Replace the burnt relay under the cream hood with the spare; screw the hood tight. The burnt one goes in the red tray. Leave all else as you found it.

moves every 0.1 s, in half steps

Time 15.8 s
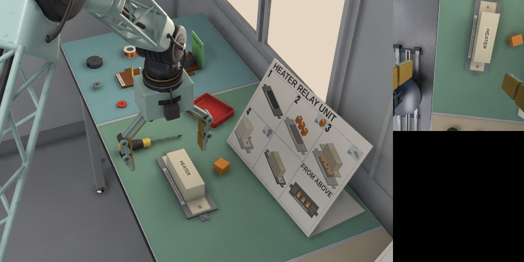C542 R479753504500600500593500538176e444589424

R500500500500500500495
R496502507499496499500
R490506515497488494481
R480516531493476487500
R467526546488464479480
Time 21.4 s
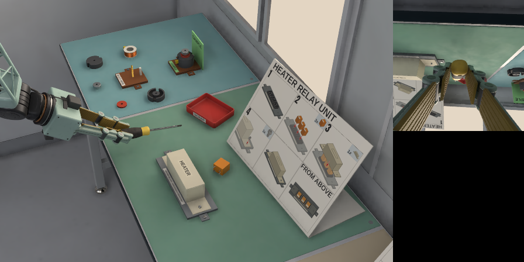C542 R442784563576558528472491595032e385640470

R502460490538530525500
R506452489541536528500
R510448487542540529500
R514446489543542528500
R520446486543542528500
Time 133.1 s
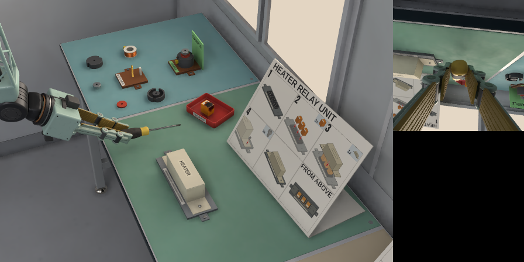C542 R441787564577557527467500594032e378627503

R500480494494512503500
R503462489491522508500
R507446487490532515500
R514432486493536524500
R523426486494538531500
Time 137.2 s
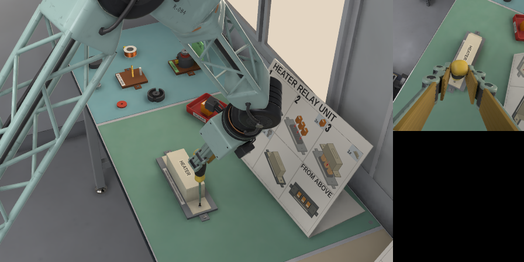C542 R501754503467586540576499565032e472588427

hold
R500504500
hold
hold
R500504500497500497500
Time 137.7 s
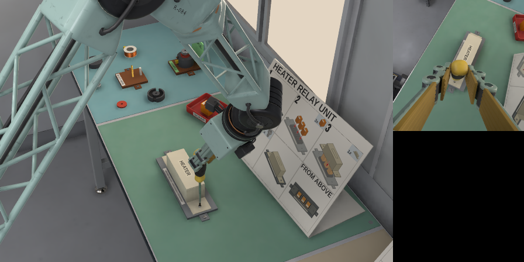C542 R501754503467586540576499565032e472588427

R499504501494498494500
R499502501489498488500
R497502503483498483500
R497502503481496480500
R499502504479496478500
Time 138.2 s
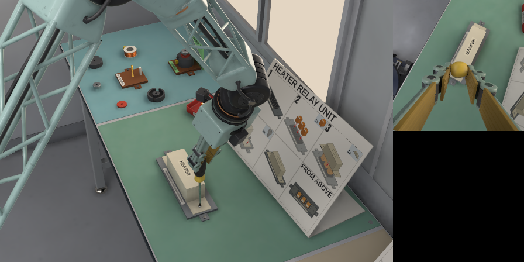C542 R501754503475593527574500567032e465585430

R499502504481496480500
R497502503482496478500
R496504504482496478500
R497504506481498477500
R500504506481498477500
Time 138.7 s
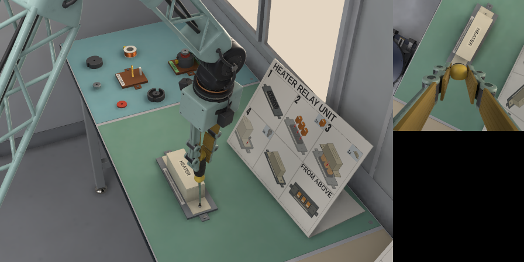C542 R500754504491599509572501569032e455583437

R499504504483496480500
R500502503488496484500
R500502503492498489500
R501502501497500491500
R501502501500500494500
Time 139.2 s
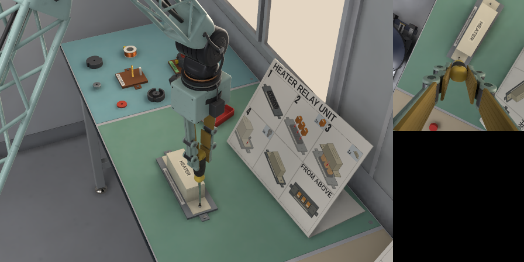C542 R499754505499600500571501571031e449583442

hold
R503502500
R501502499501504496500
R497502500500526497500
R496502501500548497500
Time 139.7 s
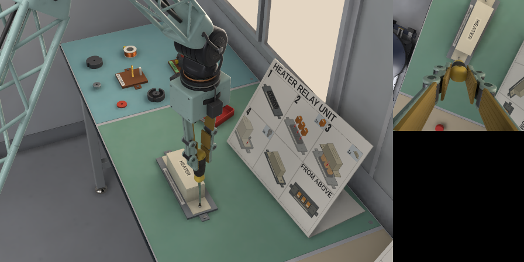C542 R499754505500600500580501561031e449583442

R496502501500566497500
R499502501501576499500
R501502501501578501500
R503502500501580501500
R501502499503580500500
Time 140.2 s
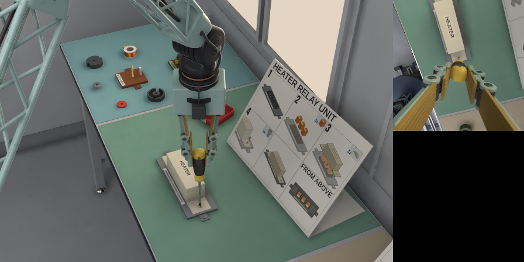C542 R499754505500600500600500492031e448583443

R500502500501578499500
R501502501500578500500
R503502500501580501500
R501502499501580501500
R501502499503578500500
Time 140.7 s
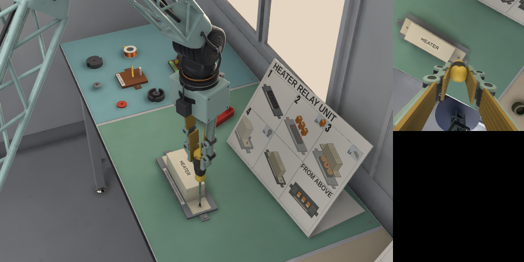C542 R499754505501600500566500425031e449583443

R501502501500578500500
R501502499500578500500
R501502499501578501500
R501502499503578500500
R501502499500580500500
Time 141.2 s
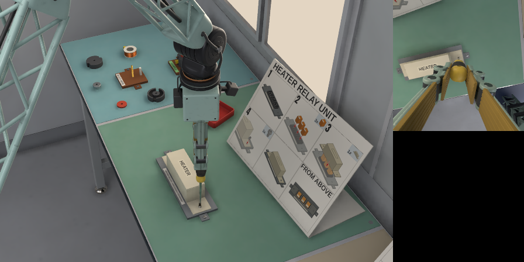C542 R500754505500600500496500400031e449583442

R501502499500580500500
R501502499500578500500
R500502497501578501500
R499502499500578500500
R499502499500580500500
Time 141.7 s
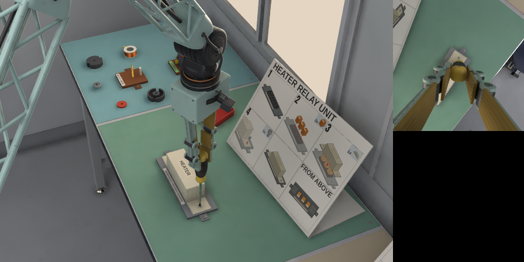C542 R500754505501600500428500431031e449583442

R500502500500578500500
R500502497501578501500
R500502497503578500500
R499502499500578500500
R499502501500578500500
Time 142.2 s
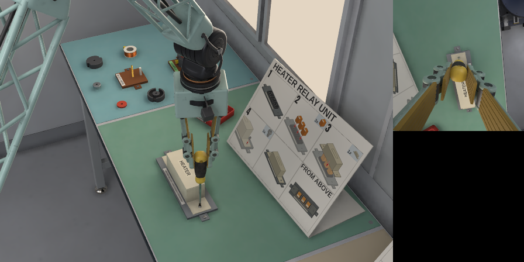C542 R500754504500600500400500500031e449583442

R499502501500570500500
R499502499500560500500
R499502499500540500500
hold
hold
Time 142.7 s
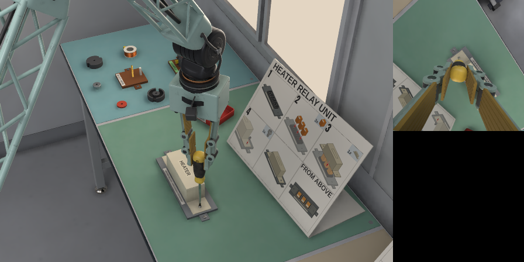C542 R499754504501600500407501538031e449583442

hold
R501496501
R503490500
R501490499
R500492500500496500500
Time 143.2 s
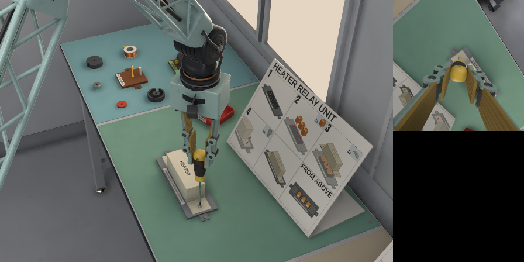C542 R500753504500600500407500537031e448582441

R501496501500472500500
R501498501500446500500
R501500501500430500500
R500500500500424500500
R501500501500422500500
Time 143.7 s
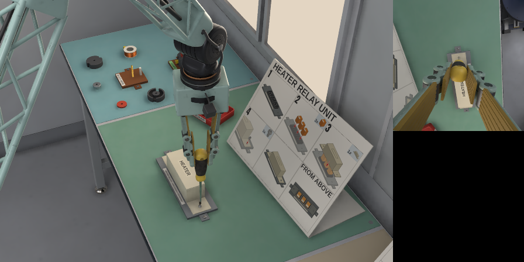C542 R500752504500600500402500480031e448582441

R501500501500420500500
R501500501500420500500
R500498500500422500500
R500498500500422500500
R501500501500420500500
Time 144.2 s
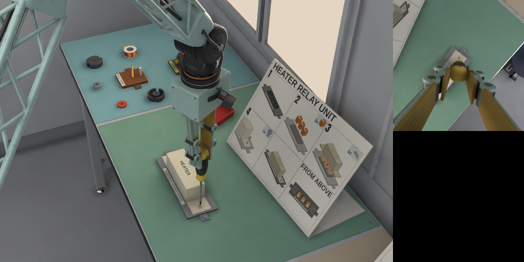C542 R500752505501600500444500417031e448582441

R500500503499420501500
R499500501499422501500
R499500501500422500500
R499500501501420499500
R499498501500420500500
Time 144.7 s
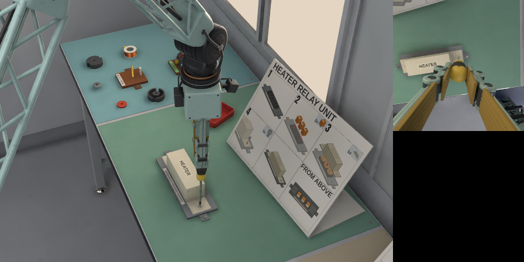C542 R500752505500600500518500402031e448582441

R499498501500420500500
R500500500500420500500
R500500500500420500500
R499500501500422500500
R499500501500422500500
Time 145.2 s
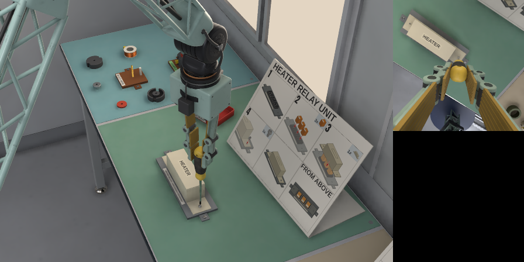C542 R499752505500600500581500442031e448582442

R499500499499420499500
R499498499499420499500
R497498500500420500500
R499500499500420500500
R500500497500420500500
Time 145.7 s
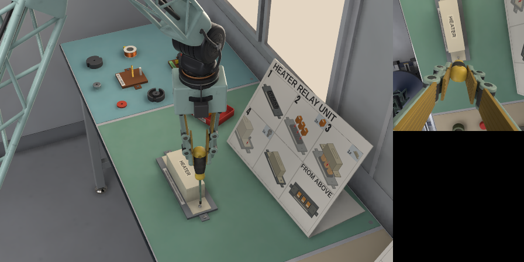C542 R499752505501600500599499516031e448582442

R499500499500422500500
R499500499500420500500
R499500499499420501500
R500500497499420501500
R501502499500424500500
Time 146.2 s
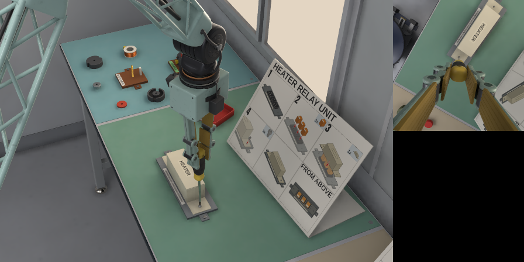C542 R499752505500600500559500581031e448582441

R500502500500430500500
R500500500500448500500
R500498500500474500500
hold
hold
R500500500500500500500
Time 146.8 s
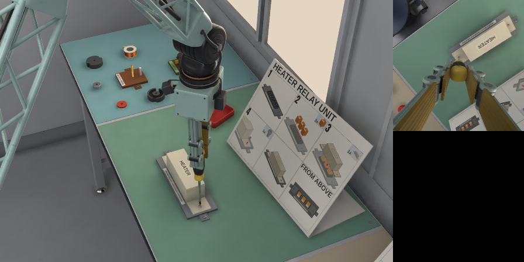C542 R499752505500600500531500595031e448582441

hold
R500502500
hold
R499504499
R499508499
R500508500501510499500
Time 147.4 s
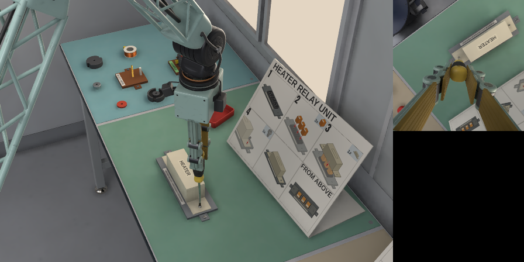C542 R499754505500600500532500595031e448583442

R499506501500532500500
R499502501500554500500
R499502501500570500500
R500502500500578500500
R501502501500580500500
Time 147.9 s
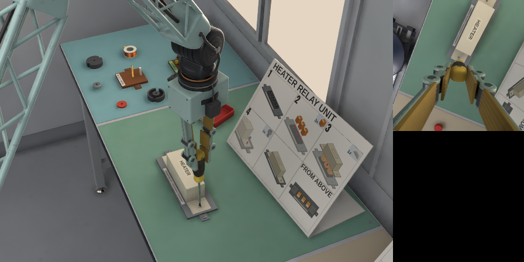C542 R499754505501600500580500560031e448583442

R501502501500580500500
R501502501500580500500
R500502500501580499500
R501502501500580500500
R501502501500580500500
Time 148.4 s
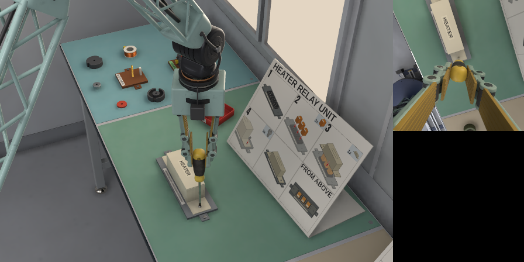C542 R499754505500600499599500486031e448583443

R503502500500580500500
R501502499501580499500
R503502500501580499500
R501502501500578500500
R501502501500580500500
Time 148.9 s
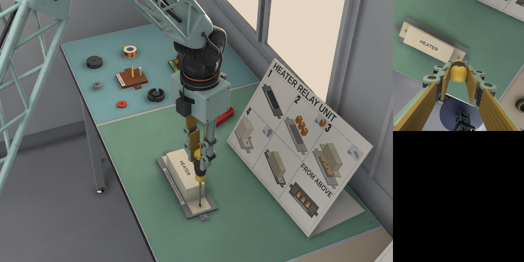C542 R499754505500600500561500421031e449583443

R501502499500580500500
R501502499500580500500
R501502499500580500500
R500502500500580500500
R500502500500580500500
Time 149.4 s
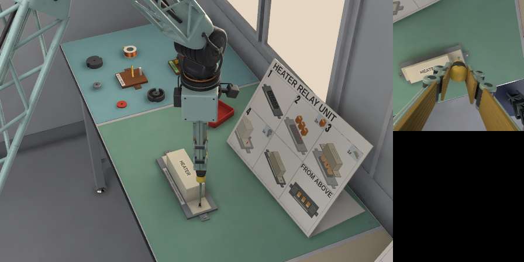C542 R500754505500600500488500401031e449583442

R501502499500578500500
R501502499500578500500
R500502497500580500500
R499502499500580500500
R499502499500580500500
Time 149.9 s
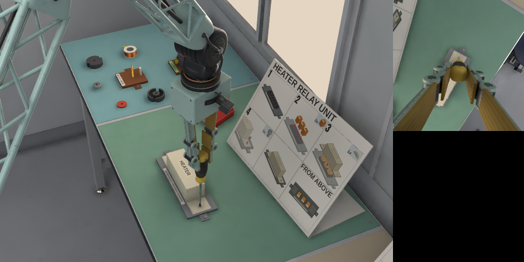C542 R500754505500600500422500438031e449583442

R500502500500580500500
R500502500500580500500
R499502499500580500500
R499502499500580500500
R499502499500574500500
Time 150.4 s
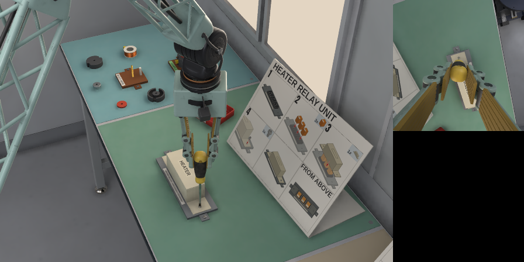C542 R500754504500600500400500510031e449583442

R499502499500564500500
R499502499500548500500
R500502500500522500500
hold
hold
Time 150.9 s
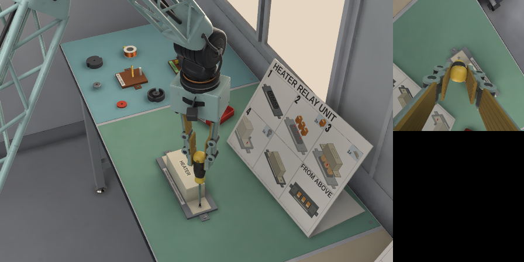C542 R499754504500600500407500537031e449583442

R500496500
R500492500
R501488501
R501492501499496499500
R500496500500472500500
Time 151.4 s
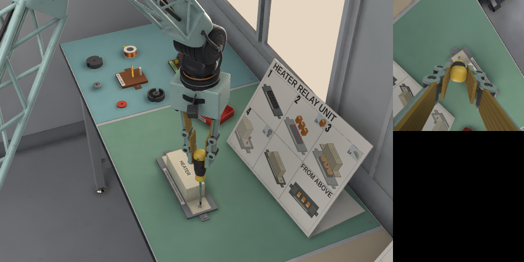C542 R500752504501600500406501533031e448582441

R500498500500446500500
R503500500500432500500
R501500501500424500500
R501500501499420501500
R501498501500420500500
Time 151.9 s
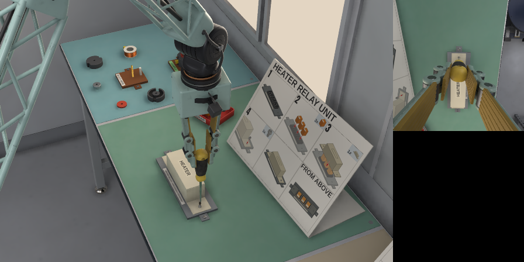C542 R500752504500600500406500465031e449582441

R501500501500422500500
R500500500500422500500
R500500503500420500500
R500498503500420500500
R500498503500420500500
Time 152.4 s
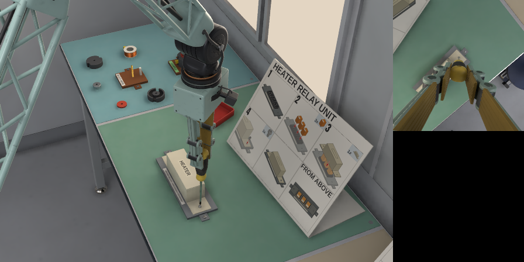C542 R500752505500600500458500409031e449582441

R500500500500420500500
R500500500500422500500
R499500501500422500500
R499500501500420500500
R499500501499420499500
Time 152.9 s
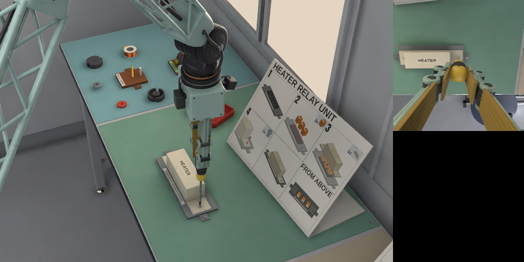C542 R500752505500600500533500406031e449583442

R499498501499420499500
R499498501500422500500
R500500500500420500500
R500500500500420500500
R499500499500420500500
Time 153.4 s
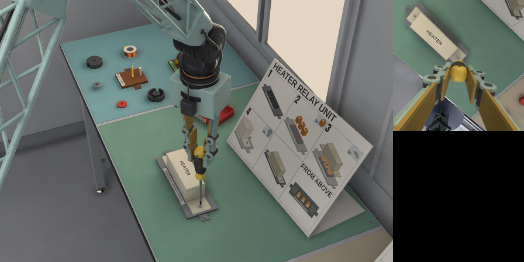C542 R499752505501600500590500456031e448582442

R499500499500420500500
R499500499500420500500
R499500499499420501500
R499498499499422501500
R499500499500422500500
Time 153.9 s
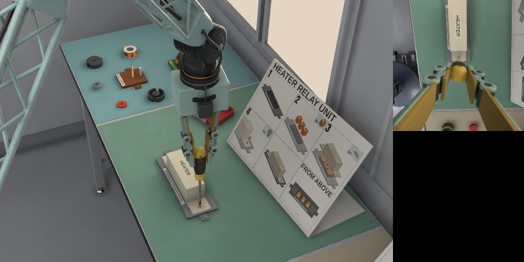C542 R499752505500600500595500531031e448582442

R499500499500420500500
R500500500500420500500
R500500500500420500500
R499500499500424500500
R499500499500430500500
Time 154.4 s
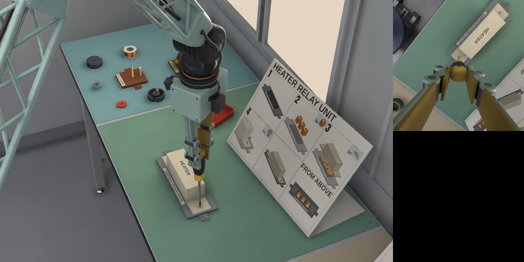C542 R499753505500600500548500588031e448582442

R501500499500446500500
R501500499500474500500
hold
hold
R499502501500500500500
R497504500
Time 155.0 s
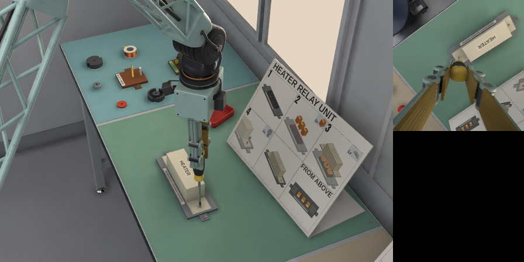C542 R499753505500600500531500595031e448582442

R499506501
R500508500500502500500
R500508500500522500500
R500504500501548499500
R500502500500566500500
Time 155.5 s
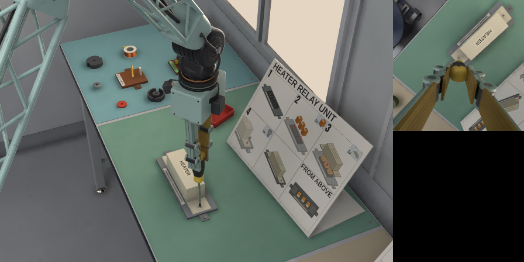C542 R499754505500600500554500584031e448583442

R501502501500576500500
R501502501500580500500
R499502501500580500500
R499502501500580500500
R501502501500580500500
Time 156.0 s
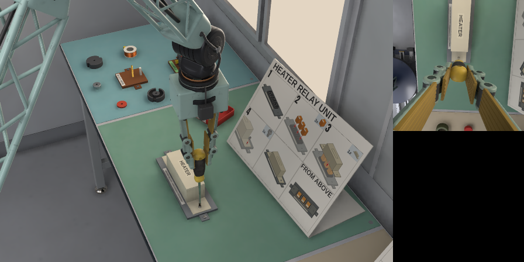C542 R499754505501600500597500523031e448583443

R501502501500580500500
R503502500500580500500
R501502499501580499500
R501502499501580499500
R503502500500578500500
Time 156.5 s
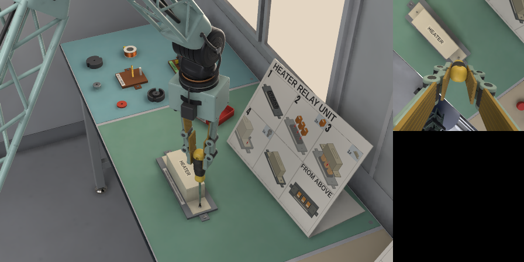C542 R499754505500600500586500448031e449583442

R501502501500578500500
R500502500500580500500
R501502499500580500500
R503502500500580500500
R501502499500580500500
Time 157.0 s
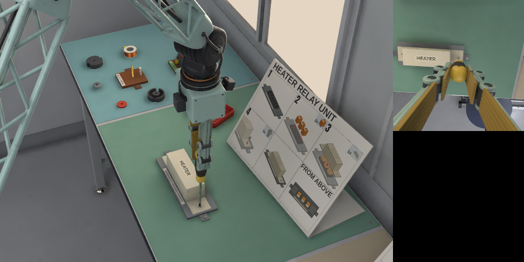C542 R500754505500600500525500403031e449583443

R500502497500580500500
R501502499500580500500
R501502499500580500500
R500502500500580500500
R499502499500580500500
